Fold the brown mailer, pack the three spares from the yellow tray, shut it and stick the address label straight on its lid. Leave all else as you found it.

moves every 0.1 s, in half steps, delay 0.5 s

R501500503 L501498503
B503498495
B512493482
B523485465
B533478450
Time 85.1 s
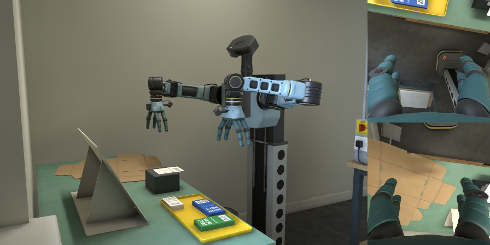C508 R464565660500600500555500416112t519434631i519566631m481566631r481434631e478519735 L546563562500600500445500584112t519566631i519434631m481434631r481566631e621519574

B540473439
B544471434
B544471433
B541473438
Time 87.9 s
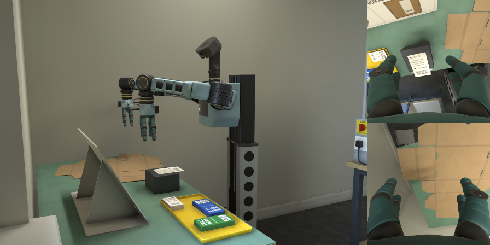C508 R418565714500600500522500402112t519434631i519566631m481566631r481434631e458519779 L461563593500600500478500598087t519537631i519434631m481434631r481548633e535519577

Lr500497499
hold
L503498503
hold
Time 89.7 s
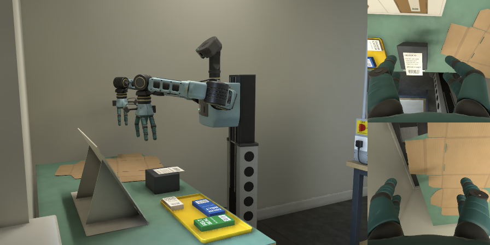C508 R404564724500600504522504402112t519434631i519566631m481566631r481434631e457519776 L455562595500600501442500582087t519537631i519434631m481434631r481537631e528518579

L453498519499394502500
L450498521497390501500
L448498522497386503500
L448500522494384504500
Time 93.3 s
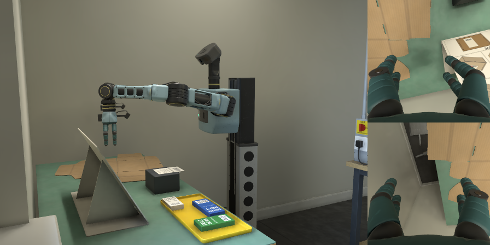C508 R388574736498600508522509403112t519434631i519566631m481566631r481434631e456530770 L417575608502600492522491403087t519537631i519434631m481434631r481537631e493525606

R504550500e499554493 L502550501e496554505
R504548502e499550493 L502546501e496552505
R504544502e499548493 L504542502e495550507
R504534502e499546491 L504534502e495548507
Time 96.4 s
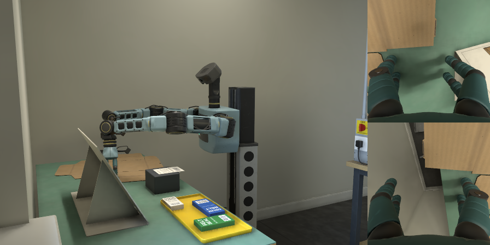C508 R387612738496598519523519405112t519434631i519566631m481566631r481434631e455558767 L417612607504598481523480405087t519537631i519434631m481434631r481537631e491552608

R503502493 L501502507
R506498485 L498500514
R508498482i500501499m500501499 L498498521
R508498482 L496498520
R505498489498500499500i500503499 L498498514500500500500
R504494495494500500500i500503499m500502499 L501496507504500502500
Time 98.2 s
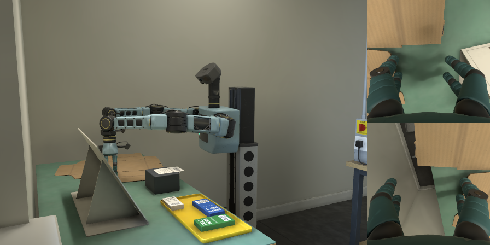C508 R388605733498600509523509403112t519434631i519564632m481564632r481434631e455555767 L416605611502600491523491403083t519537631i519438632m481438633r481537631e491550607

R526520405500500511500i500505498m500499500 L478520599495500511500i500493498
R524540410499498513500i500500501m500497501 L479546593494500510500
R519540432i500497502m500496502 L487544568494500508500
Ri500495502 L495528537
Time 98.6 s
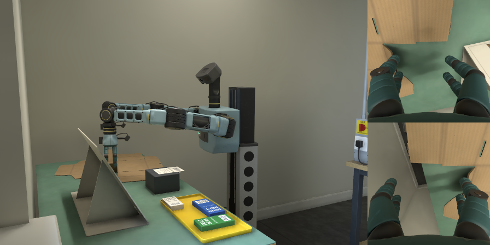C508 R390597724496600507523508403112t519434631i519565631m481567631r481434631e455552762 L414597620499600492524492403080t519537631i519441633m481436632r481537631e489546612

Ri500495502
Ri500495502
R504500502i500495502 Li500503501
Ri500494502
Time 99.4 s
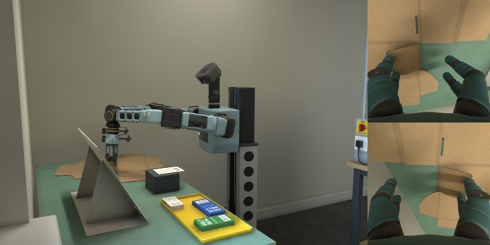C508 R394602705488599506522508403112t519434631i519570629m481566631r481434631e455554756 L409602640492599489524491403090t519537631i519431630m481433631r481537631e486548618

R515546454i500491503 L491544548
R521528444 L493526560
R546504472502500501500 L529504549
R577492517503500499500i500498501 L578494521499500497500
R587488566503502497500i500500501 L610488481500500496500
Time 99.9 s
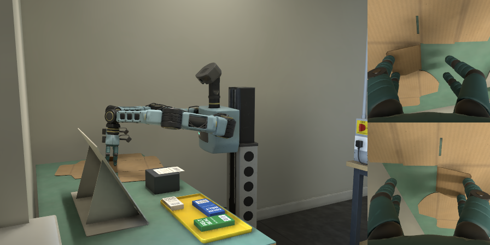C508 R395605703487599505522508403112t519434631i519569630m481566631r481434631e454555756 L409605641491599489524492403090t519537631i519431629m481433631r481537631e485549619

R580488598502500494500i500504499 L615488448499500493500
R555490618503500493500i500505499 L603490419
R531492628503500493500i500505498 L587492400499498491500
R514494634506500492500 L573494387499498491500
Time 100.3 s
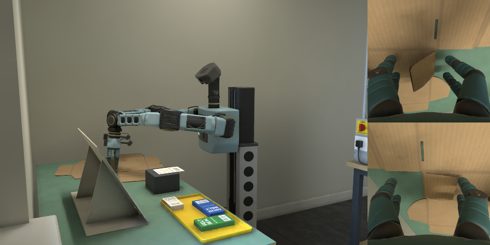C508 R401608697487599507522509403110t519434631i519561633m481566631r481434631e454556756 L413608649491599489523491403087t519537631i519434631m481433631r481537631e485549619

R502496635 L563494379499500491500
R491496637505502493500 L556496376499500491500
R485498636505502493500 L550496374499500491500
R481500635505500493500 L545500371e564508455
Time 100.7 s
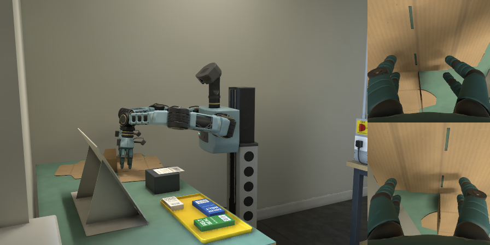C508 R412607715489599508522510403112t519434631i519565632m481566631r481434631e457556777 L430607638493599488523490403087t519537631i519434631m481433631r481537631e497546601

R477504633505500493500 L541504370499500493500e558506464
R477512629505500493500 L539512373497500492500
R481522620507502494500 L537520383497500492500
R488526582512500498500 L527526420492498494500
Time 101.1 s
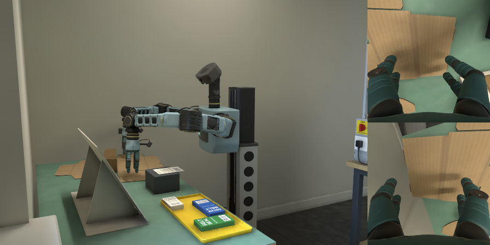C508 R411606738492599510522511403112t519434631i519566631m481566631r481434631e463557793 L440606617498599488523489403087t519537631i519434631m481433631r481537631e509548589

R497524540514500502500 L515526463485498494500
R503516503514500504500 L504518495486500496500
R506508490 L500508511490500498500
R506502485 L498502516
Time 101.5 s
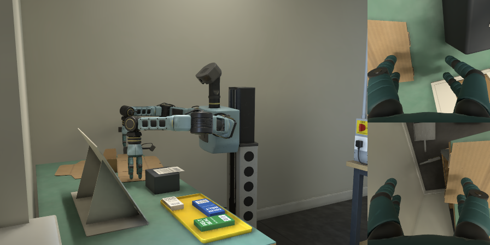C508 R408608761496599512523513403112t519434631i519566631m481566631r481434631e469558802 L446608595502599487522487403087t519537631i519434631m481433631r481537631e519550583

R506498485 L499498517500500500500
R505496489496500500500 L499496513504500500500
R502494494492500499500m500501499 L501494507508500501500
R503492499486500496500 L501492503514500504500
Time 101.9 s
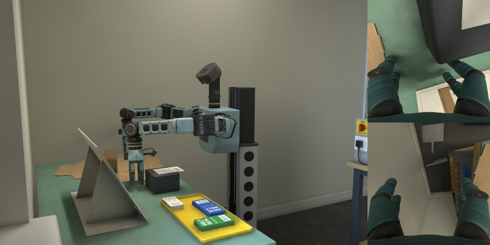C508 R407611765496598519522520405112t519434631i519566631m481566631r481434631e470559803 L448611591504598481522480404087t519537631i519434631m481433631r481537631e520551582

R503488499484500496500m500505498 L502488501517500505500
R503482497484500496500m500506497 L501482503516500504500
R502474494488500497500m500508497 L500474504512500503500
R505466489i500503499 L499464513
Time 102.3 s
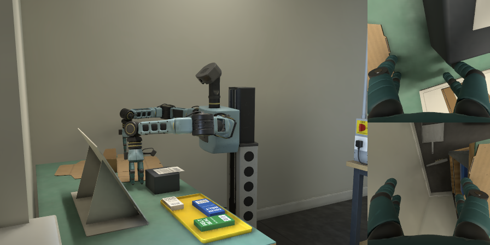C508 R408611763496598518522519404112t519434631i519565631m481562633r481434631e469559802 L447611593505598482522481404085t519537631i519436632m481436632r481537631e519551583

R506458481i500504498m500510496e495482491 L497456518m501494498
R509450469i500505498m500511496e491478485 L493450532
R512446455i500506498m500513495e484476476 L491448544
R516450440m500515494 L486450559
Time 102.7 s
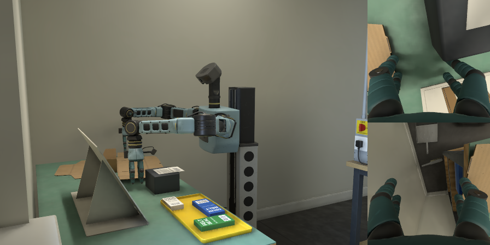C508 R408609763498599510522510403112t519434631i519563632m481561633r481434631e470559803 L447609593503599490523490403083t519537631i519438632m481438632r481537631e521551582

R519456428i500501500m500518493 L484456571
R521470418i500498501m500521492 L481470583
R522486412m500524491 L479486587
R522506416m500523490 L481504583i500497499e459482531
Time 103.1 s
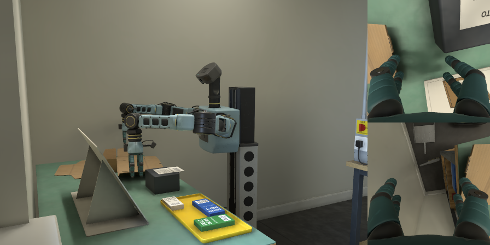C508 R409601759498600509522509403112t519434631i519566631m481558634r481434631e469555802 L446601597502600491523491403081t519537631i519440633m481440633r481537631e519548583

R518514430i500499500 L484514569i500499500e463488528
R506504481m500505497 L496506520i500502501m500501500
R493494538m500500499 L511496463
R484496580m500497502 L522498420i500503501m500502501
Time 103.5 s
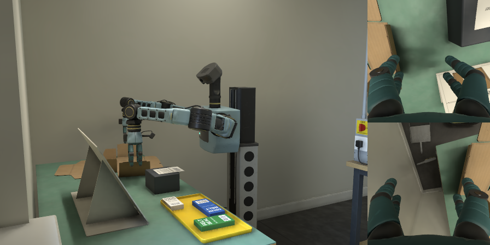C508 R412594746497600507521508403112t519434631i519567631m481570630r481434631e465553796 L444594610501600492523492403085t519537631i519436631m481436632r481537631e514545587

R480506596m500494503 L525508402
R481510587m500493504 L524512410
R487502573m500491504 L524506427
R523480549502500501500m500491504 L544482466496500500500
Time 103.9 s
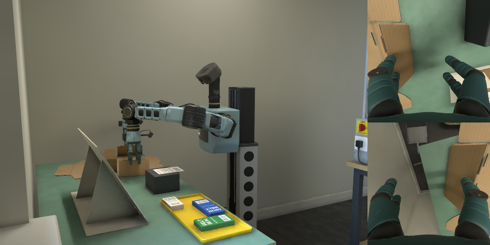C508 R413595741498600509522509403112t519434631i519566631m481579625r481434631e464553793 L442595616502600492522492403088t519537631i519433631m481433631r481537631e511544589

R569460526504500502500 L575460507496500500500
R611464503 L600462546494500500500
R629484486504500502500 L610484569
R624520473504500500500 L598520582495500496500
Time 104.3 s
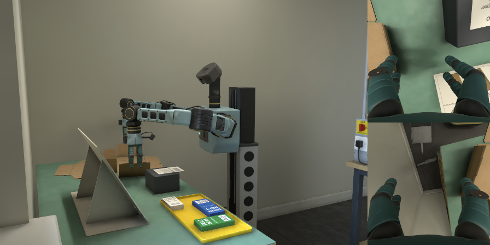C508 R410596756498600508522508403112t519434631i519566631m481572629r481434631e468554800 L446596601502600493523492403085t519537631i519436631m481434632r481537631e518546584

R609552463505500498500e521508522 L580552585497500497500e523508492
R576584458505500498500 L548584572497500497500
R545602460 L521602554
R520582472 L506582533499500497500
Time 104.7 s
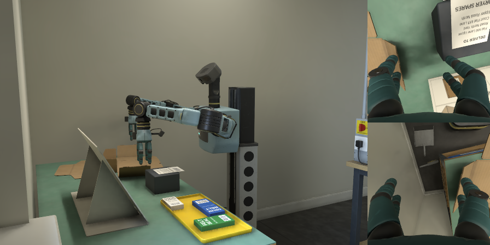C508 R424591758496599510522510403112t519434631i519566631m481566631r481434631e475554808 L460591605501599489523489403085t519537631i519436631m481435632r481537631e528547580

R508546486 L500546515
R504514495500500500500
R504502500
hold
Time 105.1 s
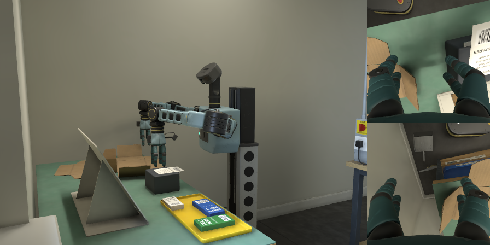C508 R439603751496599513522514403112t519434631i519566631m481566631r481434631e477556811 L470603617502599487522486404085t519537631i519436631m481435632r481537631e530549579

hold
hold
hold
R500498500 L500500500
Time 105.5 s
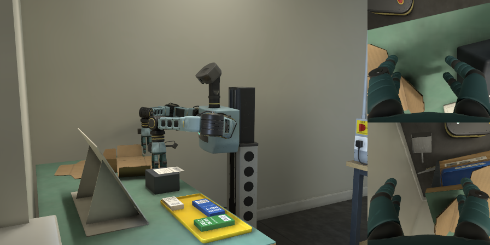C508 R440609750497599513522514404112t519434631i519566631m481566631r481434631e477558810 L470609619503599486522486404085t519537631i519436631m481435632r481537631e528550579

hold
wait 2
L502498501
hold
R502504501504500502500 L499504502498500499500
